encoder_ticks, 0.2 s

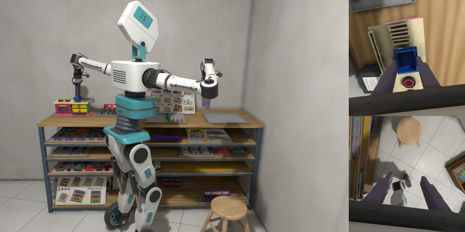R joints 72 72 -51 123 -83 111 -101, 352 -328 240, 0 0 -100, -48 -88 0, 70. L joints 70 140 -96 75 -75 70 -101, -82 771 169, -3 14 -99, -55 -83 -10, 47. Torso joints 386. Base. Camera -737 -1365 565, 61 75 -26, 78 -62 2
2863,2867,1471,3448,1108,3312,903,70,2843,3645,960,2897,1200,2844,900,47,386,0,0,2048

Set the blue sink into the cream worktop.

2863,2867,1470,3448,1108,3312,903,70,2851,3642,948,2896,1197,2836,896,37,386,0,0,2048
